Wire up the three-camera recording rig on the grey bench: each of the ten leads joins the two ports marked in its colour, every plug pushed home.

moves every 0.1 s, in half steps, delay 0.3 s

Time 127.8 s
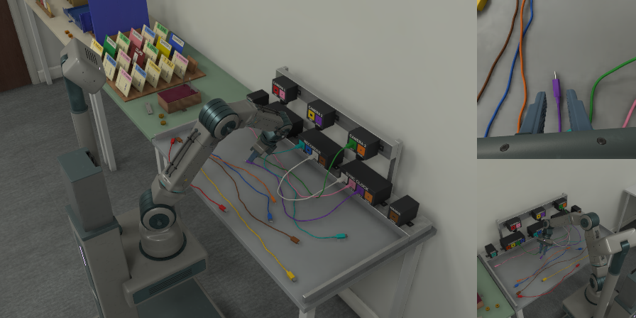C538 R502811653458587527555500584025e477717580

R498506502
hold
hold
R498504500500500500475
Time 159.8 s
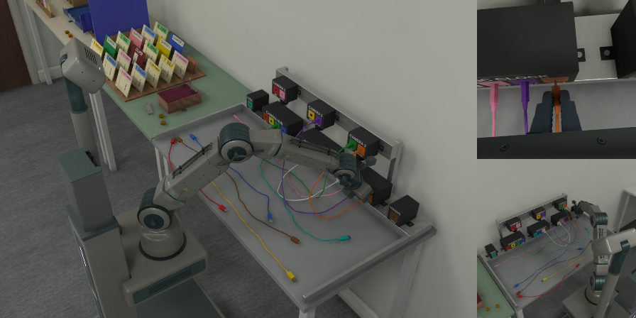C538 R598803584542586530556501417009e490725560

hold
R521504512
R528506517
R526508518
R519506512
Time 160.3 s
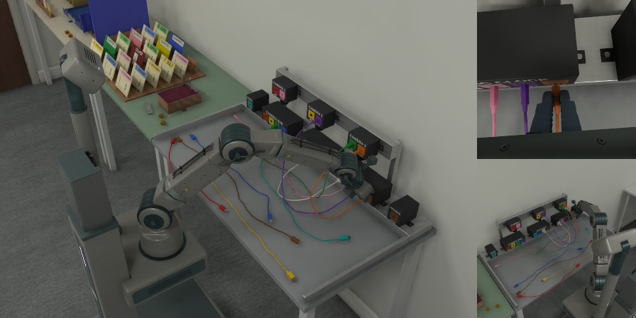C538 R598803584542586530556501417009e491726560

R511504507
R504502502
R502500500
R502500502
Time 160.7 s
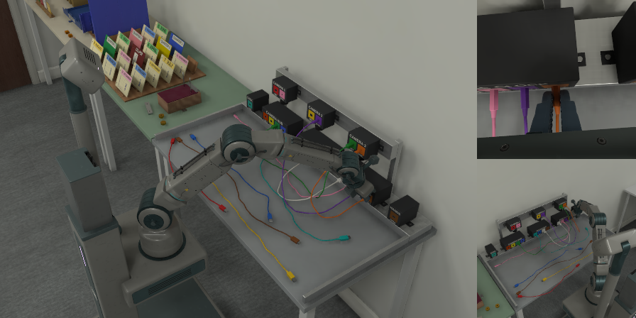C538 R599803585541586529556502417009e492728561

hold
R502500502
R502500502502500498511
hold
R502500500500500498500
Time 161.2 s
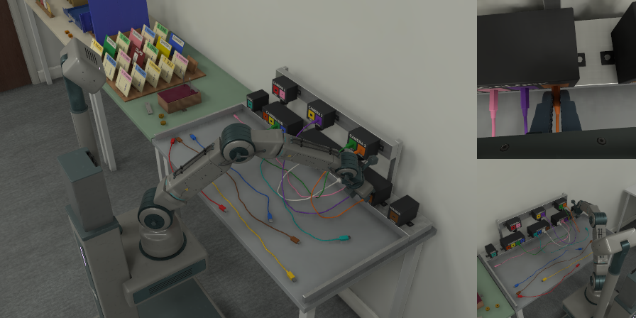C538 R599803585543586529556501417009e491726561

hold
hold
R496494498
R491486495
